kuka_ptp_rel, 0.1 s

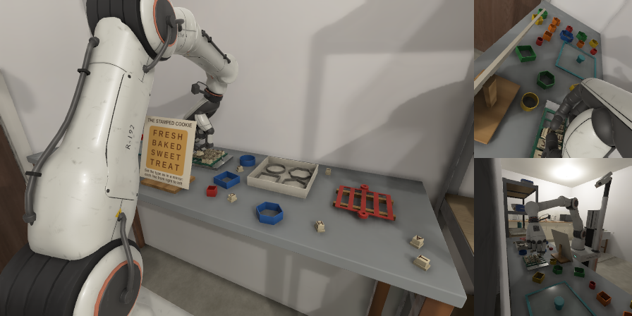R joints -14 28 79 3 83 -99, 611 231 875, -12 -19 -97, 12 97 -21, 0, tips 25 51 155, 26 80 157, 9 64 89, -14 61 79, -31 60 72. Torso joints 355. Base. Camera -25 -268 1189, 81 44 -39, 47 -88 -2

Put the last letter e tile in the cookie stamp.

PTP_REL {A1 -0.26, A2 0.68, A3 -0.74, A4 -0.40, A5 0.66, A6 -0.65}
GRIP(0.0)
